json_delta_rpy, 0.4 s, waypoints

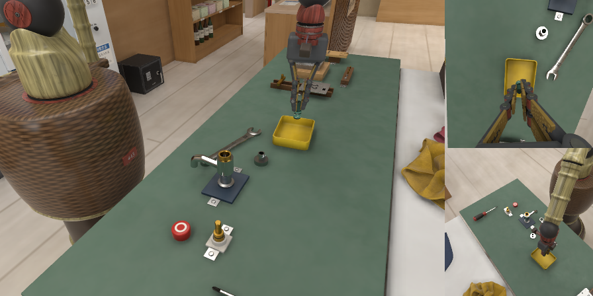R 622 234 930, -1 -1 -100, -99 -11 1, 9. Camera 695 -522 1302, -31 76 -58, 94 35 -4

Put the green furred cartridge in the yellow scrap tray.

{"arm": {"position": {"x": -1.9, "y": -0.6, "z": -16.0}, "rotation": {"roll": 0.3, "pitch": -0.3, "yaw": -0.1}, "grip": 0.00}}
